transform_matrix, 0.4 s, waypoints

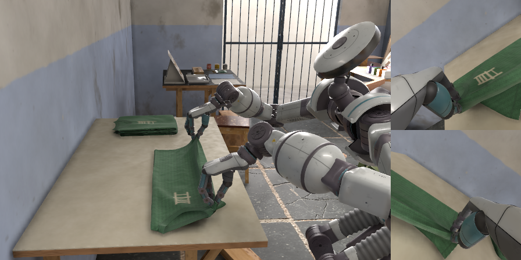R 720 -280 92, 17 2 -99, 98 11 17, 0, tips 20 45 154, 30 64 155, 6 64 154. L 640 327 91, 17 3 -99, -98 -12 -17, 0, tips 21 -43 154, 30 -62 155, 6 -63 154. Base. Camera 654 1377 658, 4 -95 -31, -100 -4 1
right matrix: -0.114 0.979 0.171 0.720 0.993 0.112 0.020 -0.280 0.000 0.172 -0.985 0.092; gripper: 0.000; thumb: 0.020 0.045 0.154; index: 0.030 0.064 0.155; middle: 0.006 0.064 0.154
left matrix: 0.123 -0.978 0.166 0.640 -0.992 -0.120 0.026 0.327 -0.005 -0.168 -0.986 0.091; gripper: 0.000; thumb: 0.021 -0.043 0.154; index: 0.030 -0.062 0.155; middle: 0.006 -0.063 0.154
base: 0.000 0.000 0.000

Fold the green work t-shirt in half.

right matrix: -0.113 0.979 0.171 0.721 0.994 0.112 0.015 -0.279 -0.004 0.171 -0.985 0.092; thumb: 0.025 0.078 0.140; index: 0.028 0.041 0.145; middle: 0.007 0.056 0.149
left matrix: 0.123 -0.978 0.166 0.640 -0.992 -0.120 0.026 0.328 -0.006 -0.168 -0.986 0.092; thumb: 0.025 -0.077 0.140; index: 0.028 -0.040 0.145; middle: 0.007 -0.053 0.149
